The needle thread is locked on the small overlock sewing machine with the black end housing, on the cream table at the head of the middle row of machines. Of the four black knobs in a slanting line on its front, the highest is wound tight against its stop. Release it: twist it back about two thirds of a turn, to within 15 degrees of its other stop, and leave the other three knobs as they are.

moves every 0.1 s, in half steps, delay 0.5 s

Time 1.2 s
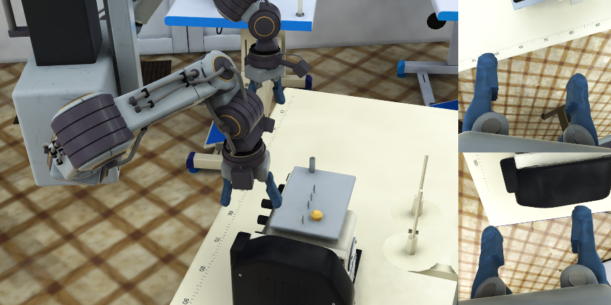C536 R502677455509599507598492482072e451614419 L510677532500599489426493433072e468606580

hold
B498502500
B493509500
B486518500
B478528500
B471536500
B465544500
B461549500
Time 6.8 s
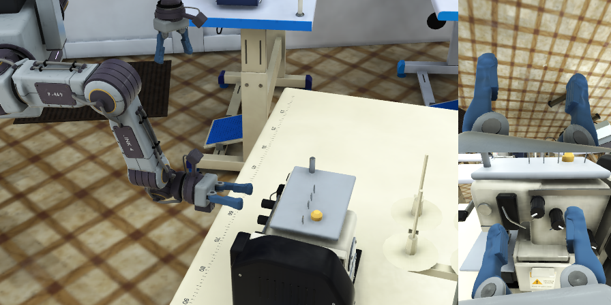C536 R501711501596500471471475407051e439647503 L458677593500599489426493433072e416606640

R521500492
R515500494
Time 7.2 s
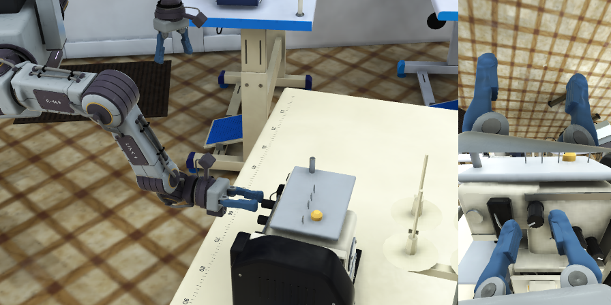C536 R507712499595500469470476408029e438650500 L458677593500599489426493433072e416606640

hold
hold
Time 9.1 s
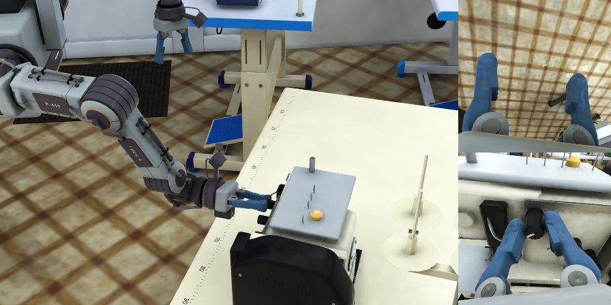C536 R510712497595500469473451417018e438651500 L458677593500599489426493433072e416606640

R499498498428498524500
R499498498458500513500
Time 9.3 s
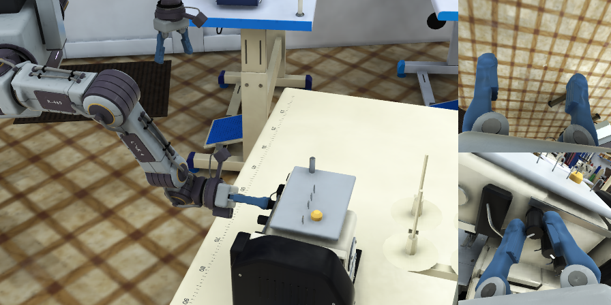C536 R510712498595500469481421442018e439650502 L458677593500599490426493433072e416606640

R499498498479500508511
hold
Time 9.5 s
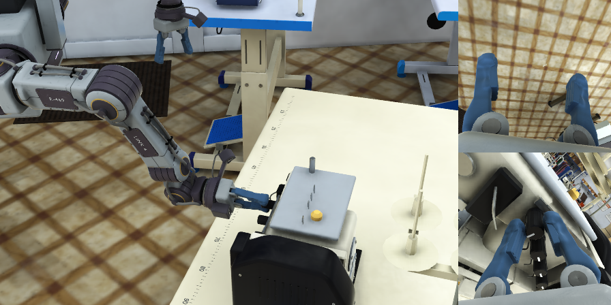C536 R510712498595500469492403475018e440649505 L458677593500599490426493433072e416606640

R499498498498500501500
hold
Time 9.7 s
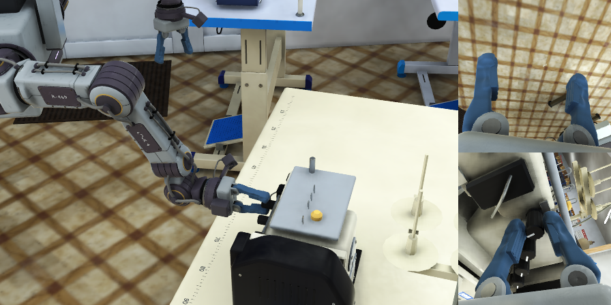C536 R510712498595500469500400499018e441649508 L458677593500599490426493433072e416606640

hold
hold
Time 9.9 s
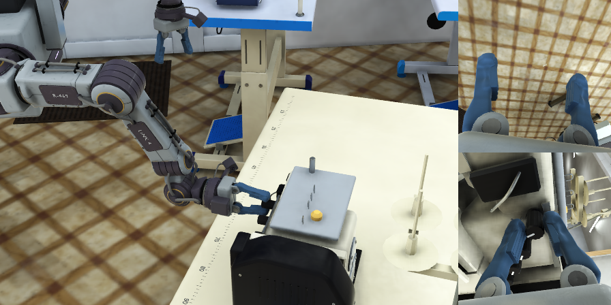C536 R510712498595500469502400507018e441649508 L458677593500599490426493433072e416606640

R500500500523500492500
R500500500563500479500
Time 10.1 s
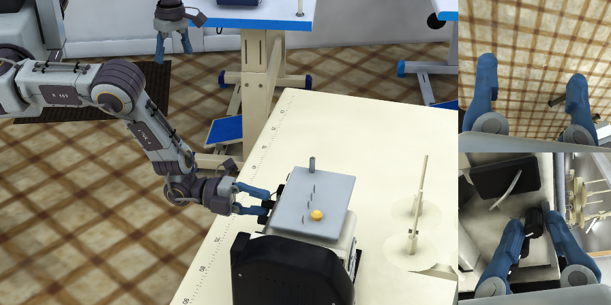C536 R510712497595500469503400508029e441648508 L458677593500599489426493433072e416606640

R500500500603500467500
R500500500627500458500
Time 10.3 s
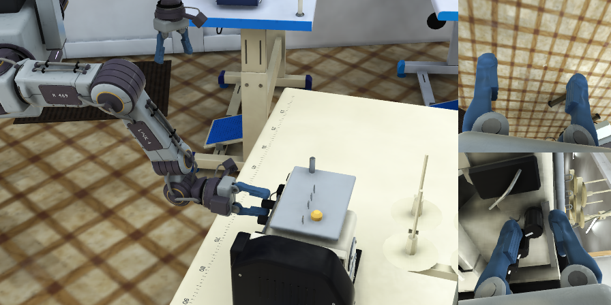C536 R510712497595500469503400508029e441648508 L458677593500599489426493433072e416606640

R500500500637500454500
R500500500638500453500
